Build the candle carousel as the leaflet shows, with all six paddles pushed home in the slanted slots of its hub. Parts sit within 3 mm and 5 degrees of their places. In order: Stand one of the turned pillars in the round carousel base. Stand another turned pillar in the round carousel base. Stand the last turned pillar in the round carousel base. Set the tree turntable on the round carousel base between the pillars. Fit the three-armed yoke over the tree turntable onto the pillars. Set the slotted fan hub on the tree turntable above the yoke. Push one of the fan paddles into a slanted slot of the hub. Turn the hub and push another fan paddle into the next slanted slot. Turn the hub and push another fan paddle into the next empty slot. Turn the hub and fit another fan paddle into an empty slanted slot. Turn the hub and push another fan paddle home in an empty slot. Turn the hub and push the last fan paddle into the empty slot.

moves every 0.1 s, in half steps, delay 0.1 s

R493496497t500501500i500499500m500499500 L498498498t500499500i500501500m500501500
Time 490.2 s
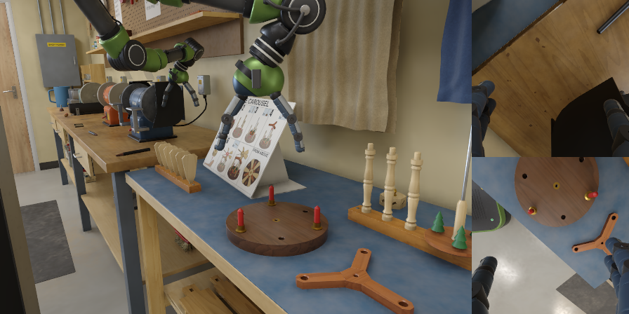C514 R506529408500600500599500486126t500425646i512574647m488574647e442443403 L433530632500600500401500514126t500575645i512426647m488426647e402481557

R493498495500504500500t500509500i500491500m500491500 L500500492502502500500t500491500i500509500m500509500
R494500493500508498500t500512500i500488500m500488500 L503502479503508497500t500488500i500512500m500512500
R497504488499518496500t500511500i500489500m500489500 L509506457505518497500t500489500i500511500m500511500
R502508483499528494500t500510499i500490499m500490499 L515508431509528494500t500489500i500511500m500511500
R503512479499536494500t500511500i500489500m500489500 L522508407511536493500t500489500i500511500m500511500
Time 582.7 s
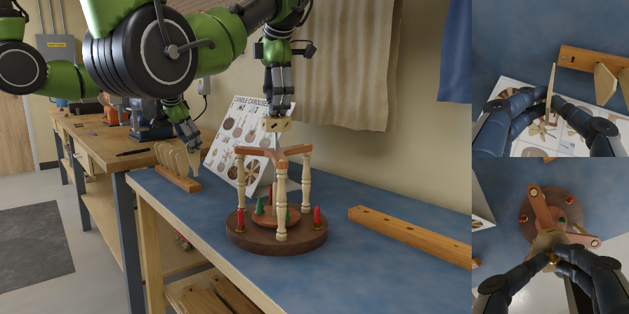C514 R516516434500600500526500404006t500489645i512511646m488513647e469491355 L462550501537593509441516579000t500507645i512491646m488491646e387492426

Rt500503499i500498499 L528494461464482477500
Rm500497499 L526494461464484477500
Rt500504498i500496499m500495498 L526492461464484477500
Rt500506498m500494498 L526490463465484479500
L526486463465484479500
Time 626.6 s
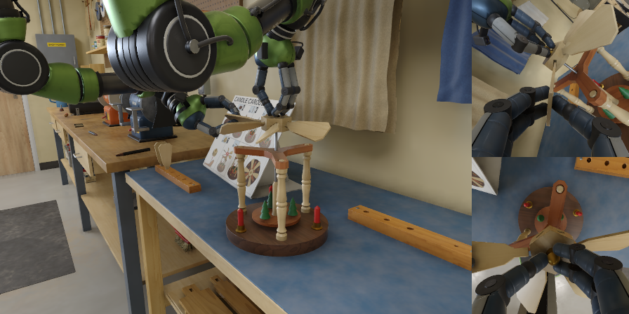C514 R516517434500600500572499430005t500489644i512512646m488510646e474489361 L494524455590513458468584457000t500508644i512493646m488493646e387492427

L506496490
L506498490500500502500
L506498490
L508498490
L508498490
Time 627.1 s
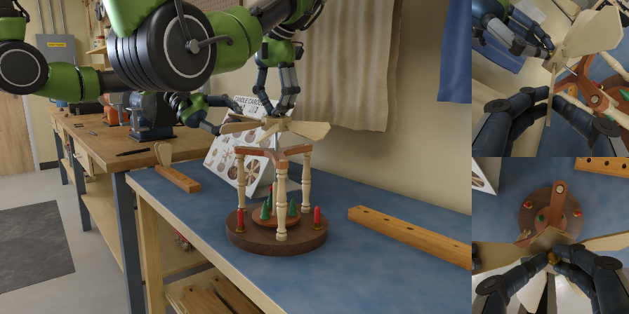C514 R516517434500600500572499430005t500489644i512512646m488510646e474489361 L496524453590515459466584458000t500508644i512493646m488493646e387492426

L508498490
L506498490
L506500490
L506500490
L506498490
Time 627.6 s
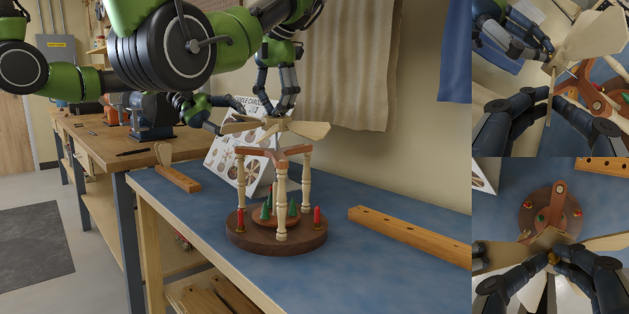C514 R516517434501600500572499430005t500489644i512512646m488510646e474489361 L498524451590515459466584458000t500508644i512493646m488493646e387492426

L505498493
R498498498t500509496i500488495 L498498500
hold
hold
hold
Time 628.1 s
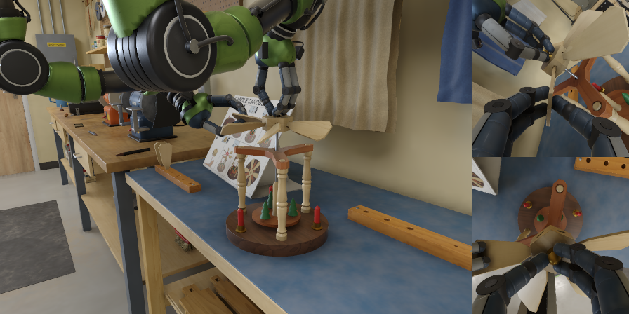C514 R516517434501600500572499430004t500490644i512512646m488510646e474489361 L498524451590515459466584458000t500508644i512493646m488493646e387492427

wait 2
Rt500505498i500493497m500495498 Lt500493497i500507497m500507497
Rt500501500i500499500m500499500 Lt500499500i500501500m500501500
Rt500499500i500501500m500501500 Lt500501500i500499500m500499500
Rt500497500i500503500m500503500 Lt500502500i500497500m500497500
Rt500496500i500504500m500504500 Lt500503500i500496500m500496500
Rt500493500i500506500m500508500 Lt500507500i500493500m500492500
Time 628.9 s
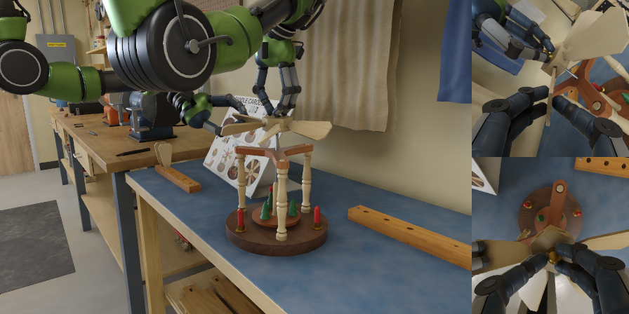C514 R516517434500600500572500430008t500488644i512514646m488512646e474489360 L498524451590515459466584458002t500510645i512491646m488491647e387492427

Rt500493501m500508500 Lt500507500
Rt500494501 Li500495500
hold
Rm500501501
L498500498
R498494498500502500500 L495502497
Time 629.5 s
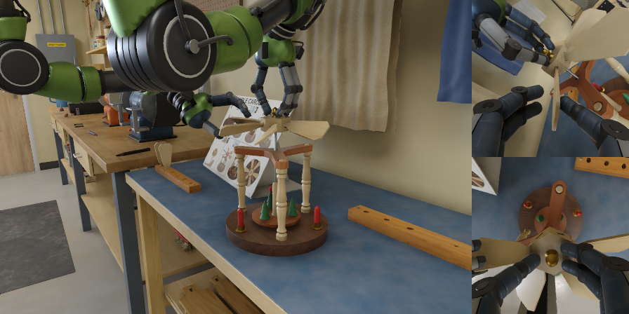C514 R516517434500600500572500430024t500479645i512520646m488520646e474489360 L498524451590515459466584458017t500518645i512483646m488483647e387492427

R498492498500510500500 L492502500t500500501
R498494500500522500500 L489502505
R500496498500534500500 L479498515
R500498500500542500500t500499500 L467498528
R500498500500546500500 L456500541502500502500
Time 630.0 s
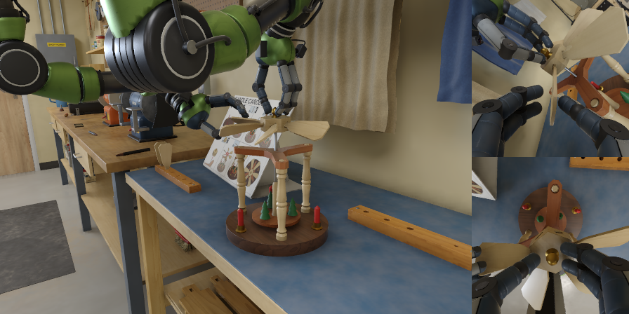C514 R516516434500600499563500422024t500479645i512520646m488520647e473490360 L496524452590515459466584458018t500518646i512483646m488483647e387492426

R498498500502546500500 L450504552509502502500
R498498498502546498500 L448510561518506506500
R498498498500544498500 L448516569529510510500
R500500498500544500500 L449522573536514514500
R500500500500546500500 L450524575539514516500
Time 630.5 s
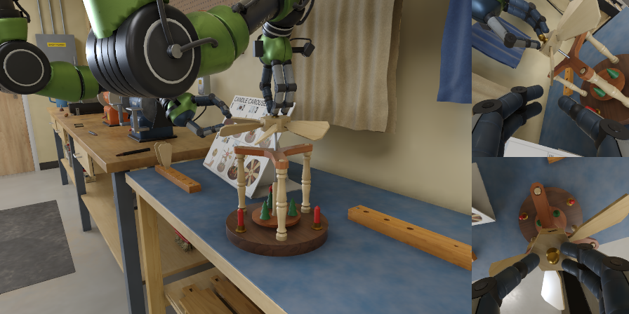C514 R516516434500600499531499405025t500478645i512520646m488520647e469491356 L485526465588522458462587467017t500518646i512483646m488483647e387492428

R500498500502546500500 L450524577541514517500
R500498498502546500500 L448522578541514517500
R499498496500546500500 L448520576541516517500
R500498498500546498500 L448520576539516518500
R498502498500540498500 L448520576539516518500
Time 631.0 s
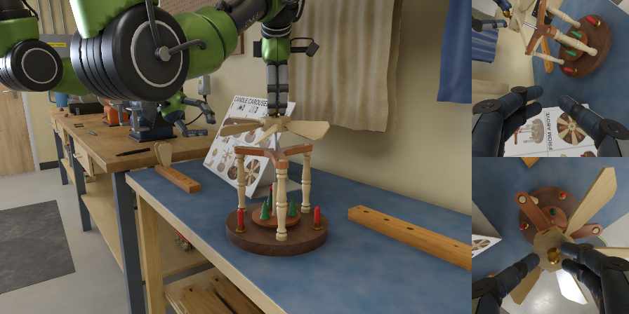C514 R517516434499600500494500400025t500478645i512520646m488520647e466491353 L473532483579546459450586500017t500518646i512483646m488483647e389491434

R498506498500528500500 L450520577541516517500
R500506498500514500500 L448520576541514517500
R500502498500506500500 L448520576539514518500
R500500498 L448518576539516518500
L448516576539516518500
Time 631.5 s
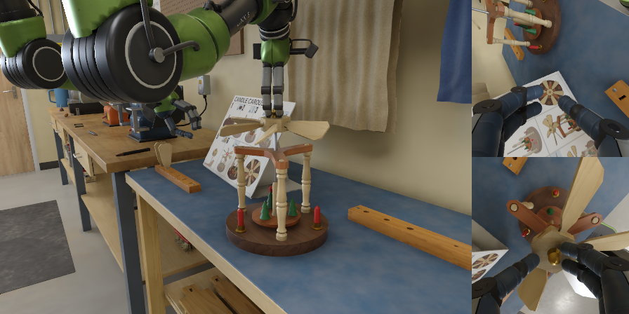C514 R517517434500600499474499403025t500478645i512520646m488520647e465492352 L461538501566567467441574531017t500518646i512483646m488483647e391490439

L447516574539516520500
L445516574539516520500
L447516574539516520500
L447514574539516518500
L445514574539516518500
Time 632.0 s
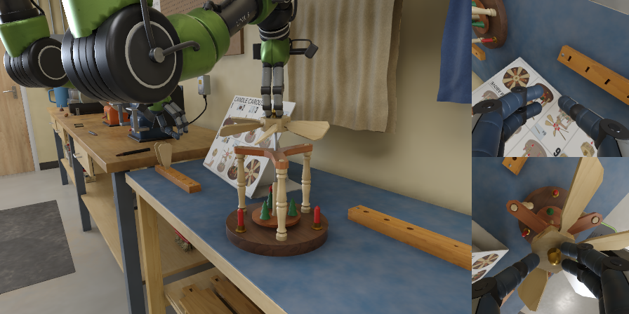C514 R516517434500600499474499403025t500478645i512520646m488520647e465492352 L448542519552584482438551559017t500518646i512483646m488483647e391489442

L445514574539516520500
L445514574539516520500
L447514572539516520500
L450518567537514518500
L456526559534512515500
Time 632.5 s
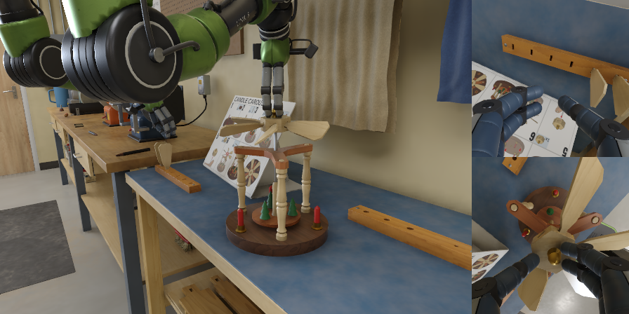C514 R516517434500600499474499403025t500478645i512520646m488520647e465492352 L437546535539592500441525577017t500518646i512483646m488483647e390489443

L466536549527510512500
L484544537518508508500
L498548525512504506500
L507548515
L512542508
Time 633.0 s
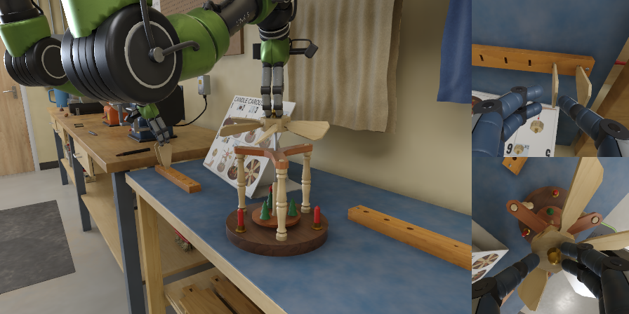C514 R516517434500600499474499403025t500478645i512520646m488520647e465492352 L429555549529594517447502585017t500518646i512483646m488483647e390489445

L511530504
L506518501
hold
hold
hold
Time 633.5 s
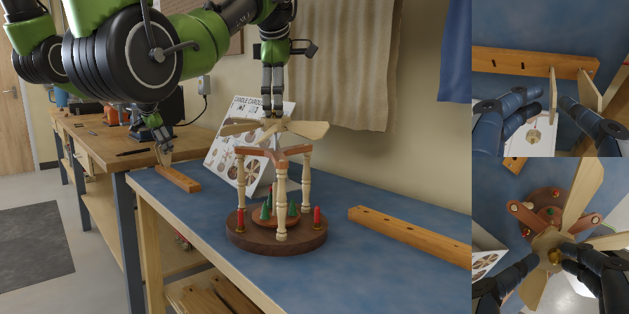C514 R516517434500600499474499403025t500478645i512520646m488520647e465492352 L431562550529594518447500585017t500518646i512483646m488483647e391488448

hold
hold
hold
L501498496
R499500496
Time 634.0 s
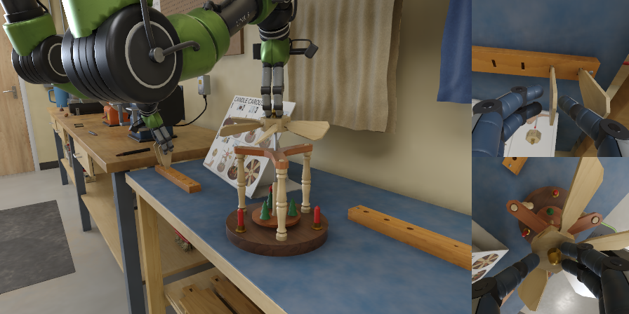C514 R516517434500600499474499403025t500478645i512520646m488520647e465492352 L431562550529594518447500585017t500518646i512483646m488483647e391488448

hold
hold
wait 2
Rt500507500i500493500m500494499 Lt500494500i500504500m500505500
Rt500510500i500490500
Rt500506500i500495500m500495500 Lt500494500i500504500m500505500
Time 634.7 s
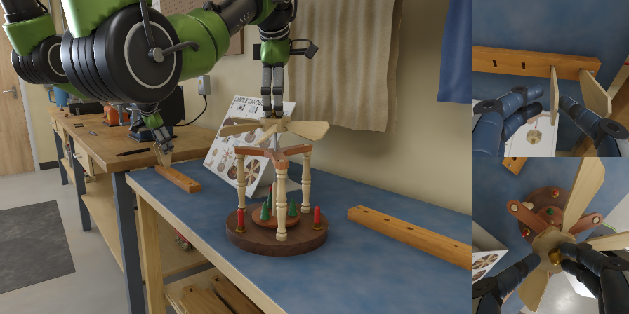C514 R516517434500600499474499403023t500479645i512520646m488520647e465492352 L431562550529594518447500585016t500517646i512484646m488484647e392488448

Rt500502499i500499499m500498499 Lt500494500i500505500m500505500
Rt500508496i500495497m500494498 Lt500494500m500505500
Rt500514494i500490496m500489496 Lt500494500i500505500m500505500
Rt500516493i500488496m500488496 Lt500498500i500505500m500506500
Rt500516493m500487495 Lt500496498i500502499m500503499
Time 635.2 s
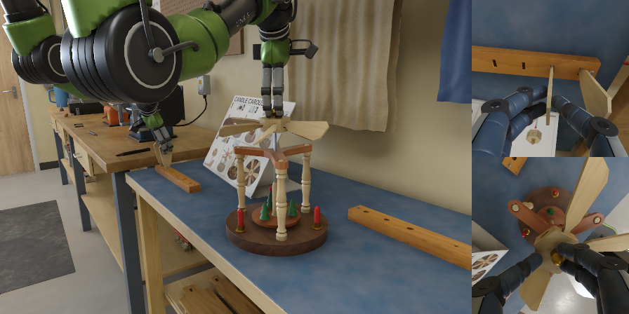C514 R516517434500600499474499403018t500482645i512516646m488517647e465492352 L431562550529594518447500585001t500508646i512489647m488490647e391488448

R500498498i500489496 Lt500490495i500506497m500507497
Lt500484491i500510495m500510494
R500498498500498500500 L500494498t500483491i500512495m500512494
R500500498500494500500 L500488498i500512495m500513494
R500502498502486500500 L498476498
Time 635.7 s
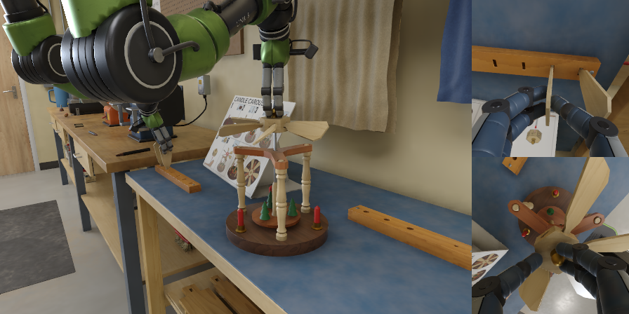C514 R516517434500600499475499403017t500482645i512515646m488517646e465492352 L431561550529594518447500585000t500507645i512490646m488491647e391488448

R499502496502476500500 L498462500
R497502497500468500500 L501452496498500498500
R499502496500464500500 L508450488495498497500
R500502498500462500500 L517456476488494492500
R499502496500462500500 L527466459479492488500
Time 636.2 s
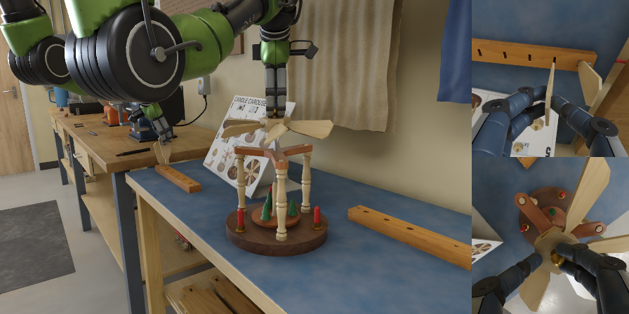C514 R516517434500600500496500400017t500482645i512515646m488517646e466492352 L431553549530594516446503584000t500507645i512490646m488492647e391488446

R497502497500462500500 L538474444470488486500
R499502496500462500500 L544480432465486483500
R499502496498462500500 L547480428463484482500
R499502496498460500500 L548482423461484480500
R497502497498460502500 L548480423461484480500
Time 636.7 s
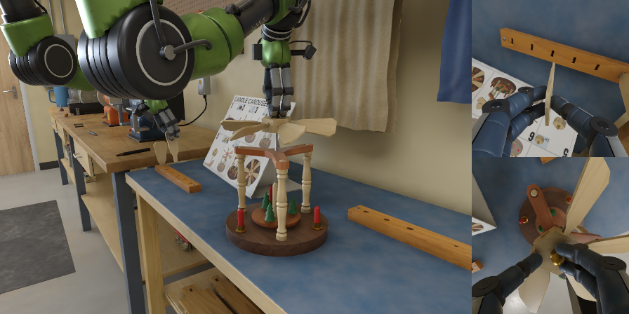C514 R516517434501600500526500403017t500482645i512515646m488517646e468491354 L441547535541591498439529574000t500507645i512490646m488492647e392488445

R497502497500460502500 L548482423461484480500
R499502496500462500500 L548480423461486480500
R499502496500462500500 L548480423461486480500
R499502496498462500500 L546480424461484480500
R497502497498462500500 L546478424461484480500
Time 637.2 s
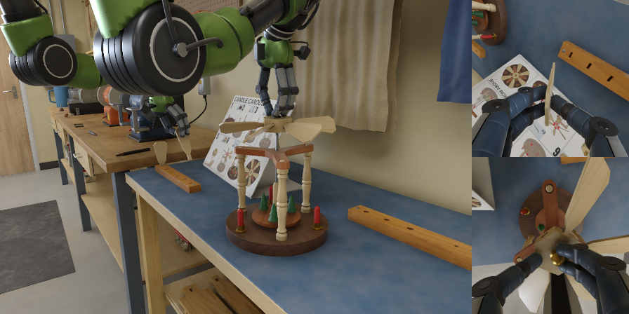C514 R516517434500600500554500416017t500482645i512515646m488517646e471490357 L453543517556580478438558553000t500507645i512490646m488492647e392489444

R497500497500468500500 L546478424459484483500
R499498496500476500500 L546478422459486483500
R499498496500486500500 L546478422459486483500
R500496498500492500500 L544478422461486480500
L544476422461486480500
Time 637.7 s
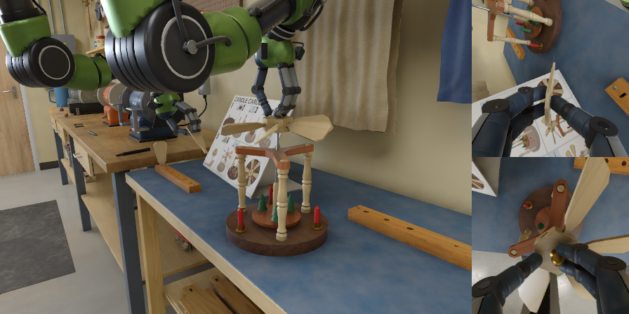C514 R516517434500600500570500428017t500482645i512515646m488517646e474490360 L463538501568564464442577527000t500507645i512490646m488492647e392489441

L544476422459486483500t500485493i500513494
L544474422459486483500
L544474422459486483500
L544474422459486483500
L542474423459486483500
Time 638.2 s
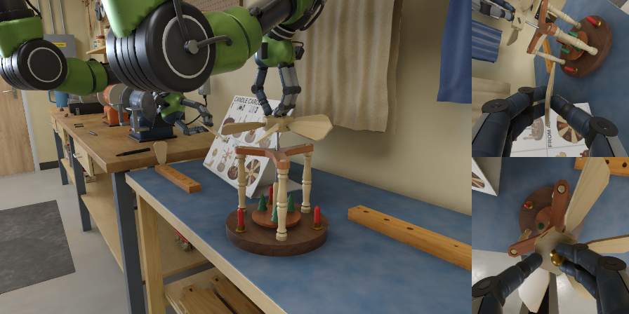C514 R516517434500600500571500429017t500482645i512515646m488517646e474489360 L475532482581538456453588491000t500507645i512491646m488492647e390491436

L542474423461486482500
L540474425463486484500
L541478429468488487500
L541484437475492489500
L539488446484496493500
